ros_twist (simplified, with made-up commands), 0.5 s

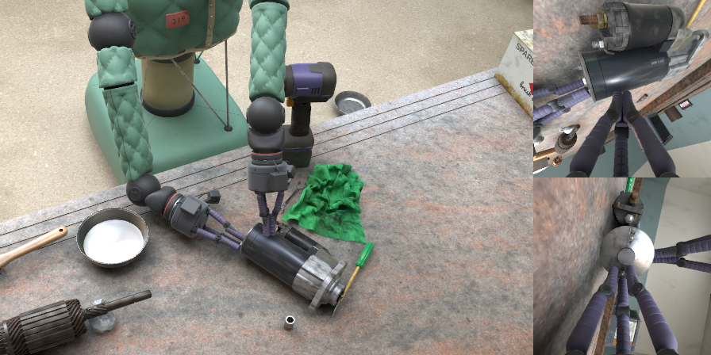R 781 -170 491, 83 55 -9, -34 62 71, 15. L 815 -118 546, 57 -19 -80, 51 84 16, 2. Camera 1490 -629 1648, -54 39 -74, 48 87 11

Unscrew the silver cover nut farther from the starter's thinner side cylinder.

right_twist: {linear: {x: -0.003, y: -0.001, z: 0.001}, angular: {x: 1.27, y: 0.85, z: -0.13}}
right_gripper: {position: 0.015}
left_twist: {linear: {x: 0.000, y: 0.000, z: 0.000}, angular: {x: 0.00, y: 0.00, z: 0.00}}
left_gripper: {position: 0.000}
